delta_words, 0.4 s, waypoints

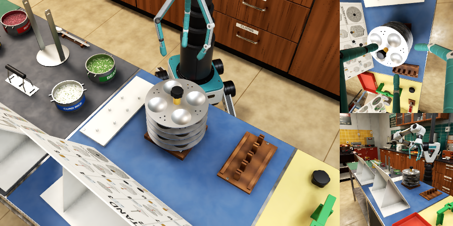R 32 628 696, -6 93 -37, 92 20 35, 89, tips 0 -51 199, 44 26 199, -44 26 200. Base. Camera 879, 0 79 62, 100 0 0

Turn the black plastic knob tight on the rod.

R right 5 up 9 away 29 tipnear 7 tipleft 1 open 1t500500500i500500500m500500500 B500500500
